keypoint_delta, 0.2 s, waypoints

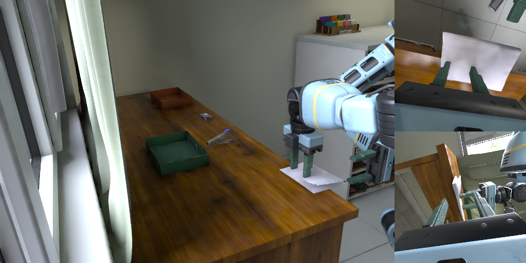R 407 477 808, -93 0 -37, 1 -100 -1, 60. L 266 479 832, 0 100 0, 38 0 -93, 45. Base. Camera 492, -2 38 92, 100 6 0

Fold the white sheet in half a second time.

R500500500 L500504502500500504504500496 B500500500
